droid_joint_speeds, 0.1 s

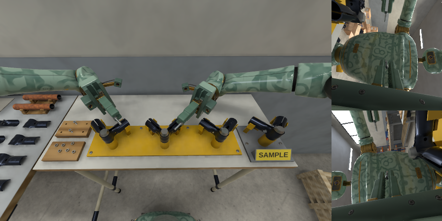R joints 103 30 -120 88 -24 101 -64, 381 -45 163, -75 67 0, 5 6 -100, 9. L joints 107 44 -122 90 -33 113 -69, 384 138 182, -72 -69 0, -6 6 100, 9. Torso joints 269. Base. Head 0 50. Camera 172 0 449, 64 0 -77, 0 -100 0

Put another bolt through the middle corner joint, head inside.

[-0.37, -0.59, 0.14, -1.17, -0.35, 0.68, -0.29, 1.00, 0.00, -0.01, 0.00, -0.01, 0.00, 0.01, -0.01, 1.00, 0.000, 0.000, 0.000, 0.00, 0.00, 0.00]
